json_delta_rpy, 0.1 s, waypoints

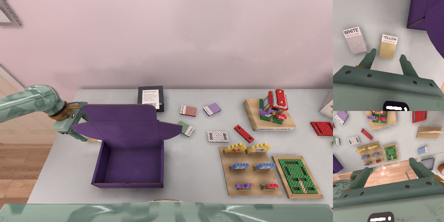R 311 -477 357, 0 0 -100, 0 -100 0, 110. L 405 323 59, -3 -25 -97, -99 13 0, 67. Base. Head 0 55. Camera 116 0 612, 57 0 -82, 0 -100 0

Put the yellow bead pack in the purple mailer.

{"right": {"position": {"x": 0.2, "y": 0.0, "z": -0.2}, "rotation": {"roll": 0.0, "pitch": -0.1, "yaw": 0.1}}, "left": {"position": {"x": -0.7, "y": -9.0, "z": -24.4}, "rotation": {"roll": 0.2, "pitch": -0.1, "yaw": -0.1}}, "base": {"forward": 0.2, "left": -0.7, "turn_left": 0.0}, "head": {"pan": -0.7, "tilt": -0.1}}
